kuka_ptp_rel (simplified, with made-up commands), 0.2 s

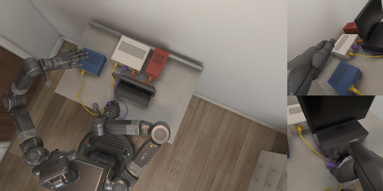R joints 111 24 -93 130 -112 98 -13, 414 -20 105, 27 46 -85, 64 -74 -20, 5, tips 15 37 123, 23 57 125, 6 57 124, -10 43 56, -22 41 51. L joints 86 48 -41 95 87 -82 4, 544 203 239, 10 -20 -98, -74 64 -21, 30, tips 55 -104 74, 27 -144 97, 4 -154 102, -18 -145 97, -40 -123 85. Torso joints 213. Base. Camera 343 -252 1363, 14 4 -99, 29 -96 0

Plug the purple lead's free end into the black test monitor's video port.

R: PTP_REL {A1 -0.51, A2 2.76, A3 3.33, A4 1.72, A5 3.73, A6 -0.14, A7 6.39}
R: GRIP(0.0)
L: PTP_REL {A1 -3.52, A2 1.25, A3 1.52, A4 1.05, A5 5.23, A6 -0.06, A7 -6.36}
L: GRIP(29.5)
